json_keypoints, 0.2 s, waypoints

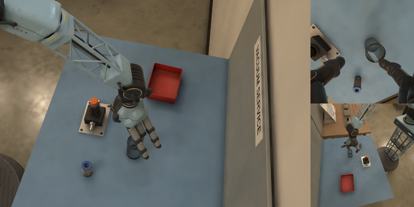R 777 -38 976, 1 0 -100, 57 -82 0, 75, tips 0 -50 176, 30 122 159, 0 48 178, -30 124 157. Camera 675 -633 2078, 16 52 -84, 98 -15 10
{"arm": {"points": [776.2, -38.8, 1095.7, 749.7, 0.9, 975.7, 804.2, -77.3, 975.7], "thumb": [0.0, -50.5, 175.6], "index": [30.3, 122.0, 159.5], "middle": [0.0, 48.3, 178.2], "ring": [-30.3, 124.3, 157.2]}}

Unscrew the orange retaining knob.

{"arm": {"points": [754.8, -12.1, 1103.6, 747.4, 25.7, 983.7, 763.1, -49.0, 983.4], "thumb": [0.0, -39.7, 175.6], "index": [30.3, 124.8, 156.7], "middle": [0.0, 37.6, 178.2], "ring": [-30.3, 123.5, 157.6]}}
